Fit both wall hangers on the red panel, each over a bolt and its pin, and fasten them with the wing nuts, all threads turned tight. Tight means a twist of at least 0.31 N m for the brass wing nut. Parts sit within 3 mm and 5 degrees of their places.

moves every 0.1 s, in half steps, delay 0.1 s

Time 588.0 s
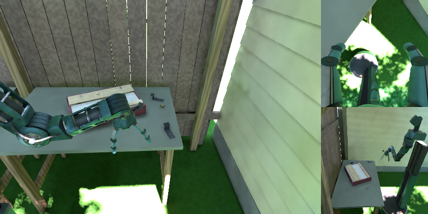C537 R476643389516599505529500404148t500416653i573542653m427542653e410603356

hold
R486498502502498499500t500506500i495497500m505497500
R466494506503494497500t500512500i490494500m510494500
R441488512503490497500i490494500m510494500
R417484516505486496500t500509500i491495500m509495500
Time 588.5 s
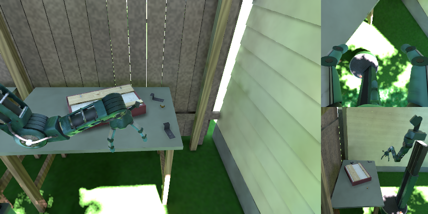C537 R470641390517598507533501406131t500426653i564537653m436537653e404605355

R401482518507484496500t500506500i491495500m509495500
R395484520505484496500t500505500i491495500m509495500
R395484520506482498500t500505500i491495500m509495500
R395486520504482501500t500507500i491495500m509495500
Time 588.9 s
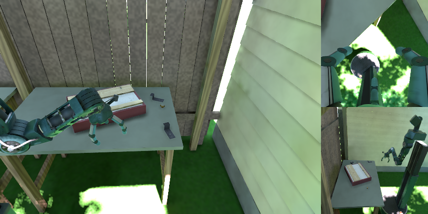C537 R451638394519597513543503410113t500433653i555532653m445532653e392610353

R395488520504482501500t500508500i490495500m509495500
R396488522504482501500t500508500i490494500m510494500
R394488523503480503500t500508500i490494500m510494500
R393488521502478506500t500508500i490494500m510494500
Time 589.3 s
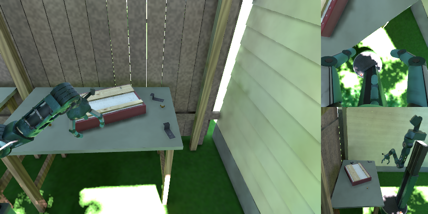C537 R425635399517597519556506417087t500443653i543525653m457525653e374612349

R395492520502476506500t500508500i490494500m510494500
R396494522502476506500t500508500i489494500m511494500
R396494522502474506500t500511500i489494500m511494500
R396492522502474508500t500512500i489494500m511494500
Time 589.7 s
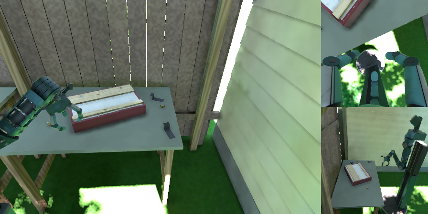C537 R405633403511597521568508427065t500452653i532519653m468519653e367612344

R394494523502474508500t500512500i495497500m505497500
R394496523502474508500t500513499i495497499m505497499
R394496523504476507500i498499499m502499499
R396496524504476507500t500509497i486492495m514492495
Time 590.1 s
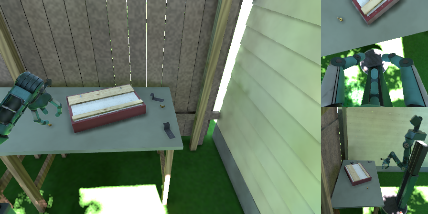C537 R383632408502597524580512441043t500467653i524514653m475514653e364611337

R396496522504478507500t500502500i499499500m501499500
R394498523504478507500t500502500i497498499m503498499
R394500523504480507500t500513496i487492493m513492493
R394500523504482507500t500501501i504502501m497502501
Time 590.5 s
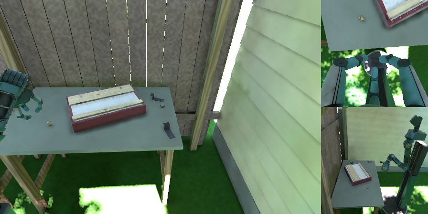C537 R357631413494596526589517457027t500474651i517510650m483510650e370611333

R393502525504482507500t500502500i499499500m501499500
R393504525504482507500t500494503i511506505m489506505
R398504523504484507500t500498501
R408504522502486508500
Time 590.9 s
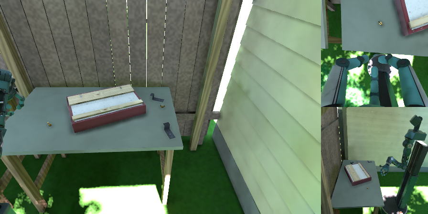C537 R335632417487595527593522469032t500474652i521512652m479512652e373612340

R428504518502488506500
R450504514502492506500
R473502506501496504500
R490502503501498502500
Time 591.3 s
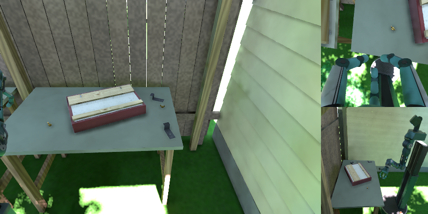C537 R323633420482595527594525475035t500474652i523513653m477513653e372612346

R498500501
hold
hold
B500500498
B499500494
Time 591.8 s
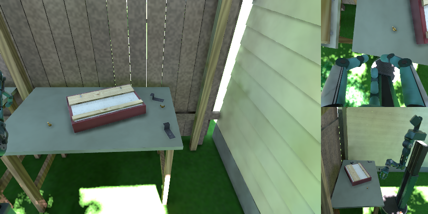C537 R323633420482595527594525475035t500474652i523513653m477513653e372612346

B498500488
B498500481
B497500475
R503500501 B497500469
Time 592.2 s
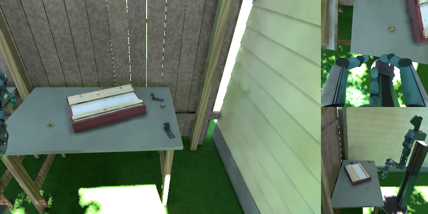C537 R328633422483595528592525471035t500474652i523513653m477513653e373612345

B496500463
B495500457
B494500452
B494500448
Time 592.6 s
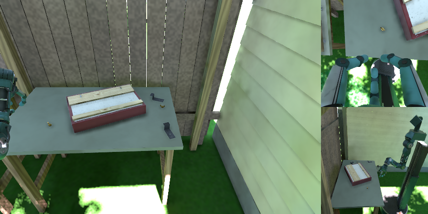C537 R340633425487595530588525459035t500474652i523513653m477513653e375612343

B493500443
B493500438
B492501433
B492501430
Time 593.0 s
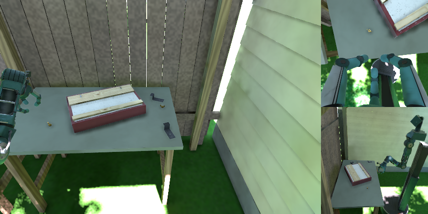C537 R355633426491595531581525446035t500474652i523513653m477513653e377612340

R502500499 B491501426
B491501424
B490501420
B490501418
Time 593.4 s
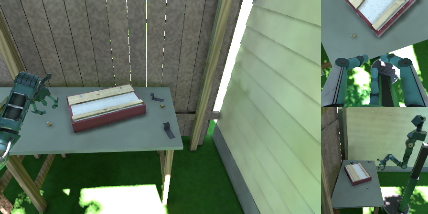C537 R380633423500595532565525428036t500474652i523513653m477513653e380612333

B490501416
B490501415
B490501413
B490501412
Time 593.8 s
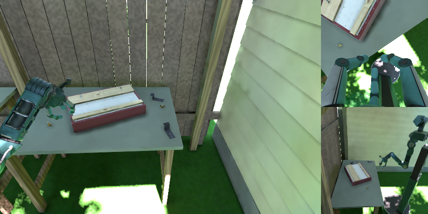C537 R404633414508595532545525414036t500474652i523513653m477513653e381612327

B490501412
B490501413
B490501414
B490501415
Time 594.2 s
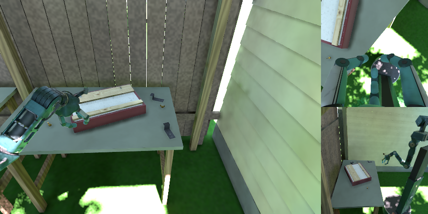C537 R422633400515595529524525406036t500474652i523513653m477513653e381612322

B490501416
B490501418
B491501421
B491501424
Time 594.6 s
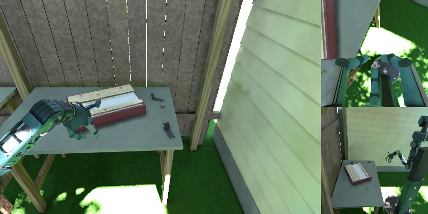C537 R440633379522595524497525403036t500474652i523513653m477513653e378612315

B491501427
B492501430
B493501434
B493501438
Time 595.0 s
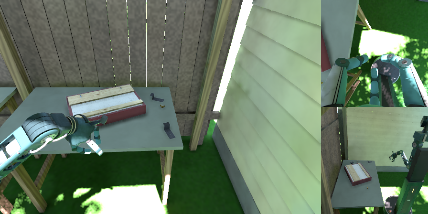C537 R448633363526595519479525405036t500474652i523513653m477513653e376612311

B493501443
R501500502 B494501448
B495501454
B495501459
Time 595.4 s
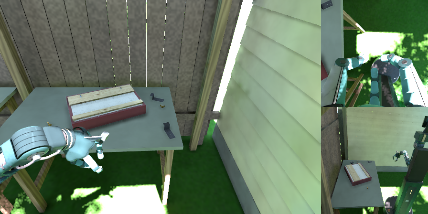C537 R453633347529595515464525410036t500474652i523513653m477513653e373612308

B496501464
B497501470
B497501476
B498501481
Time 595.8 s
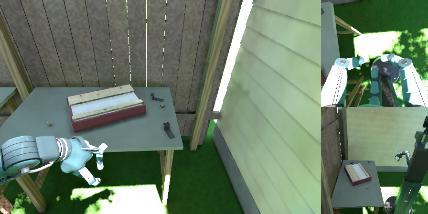C537 R455633337530595512455525414036t500474652i523513653m477513653e371612306

B499501488
R499500503 B500501494
B501501499
B505501502
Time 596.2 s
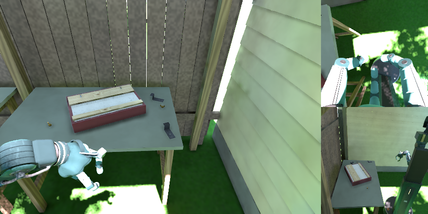C537 R455633335531595511453525416036t500474652i523513653m477513653e371612305

B510501505
B516501506
B520501506
B525501507
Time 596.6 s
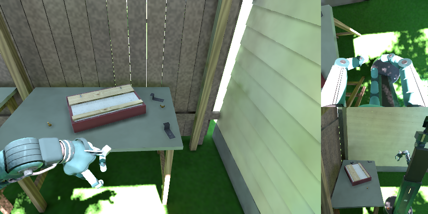C537 R460633337530595512455525414036t500474652i523513653m477513653e377612305

B530500508
B534500510
B538500513
B543501517
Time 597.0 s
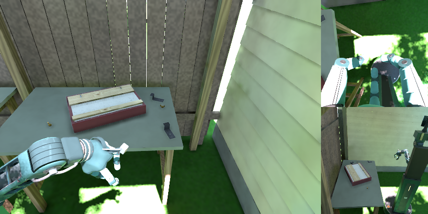C537 R472633339530595513459525412036t500474652i523513653m477513653e391612304

B547501519
B550500520
B554500521
B558501525
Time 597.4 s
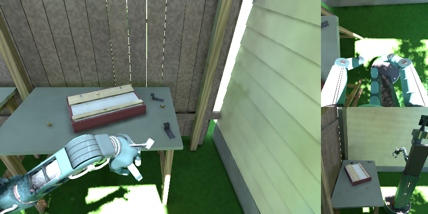C537 R491633344529595515465525410036t500474652i523513653m477513653e412612304

B561501529
B563501529
B566501531
R501500502 B569501534
